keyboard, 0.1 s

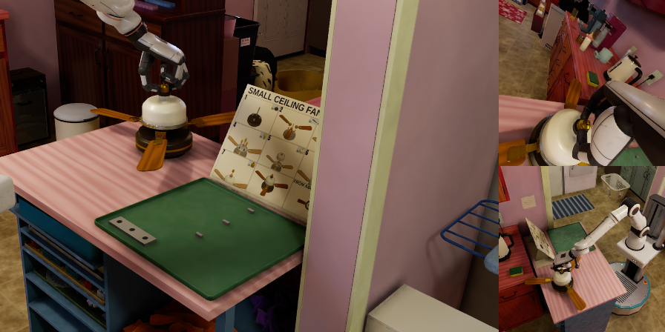R -214 583 1728, 1 100 1, 95 -2 31, 9, tips 21 45 153, 26 85 155, 9 64 89, -14 61 80, -31 59 72. Base. Camera 765, 2 42 91, 100 -6 0

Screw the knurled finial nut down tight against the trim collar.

> e3 x9 thumb 1 0 0
